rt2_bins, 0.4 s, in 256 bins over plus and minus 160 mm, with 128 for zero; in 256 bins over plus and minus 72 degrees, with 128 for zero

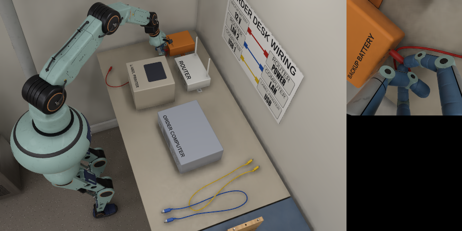R 579 381 30, 30 1 -95, -95 -13 -30, 14, tips 0 28 100, 9 3 135, -8 1 136. Base. Camera 186 -856 1308, 19 52 -83, 94 -34 1

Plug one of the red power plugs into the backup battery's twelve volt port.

0 128 128 128 128 128 128 193 128 128 128 148 138 139 108 137 140 128 128 128
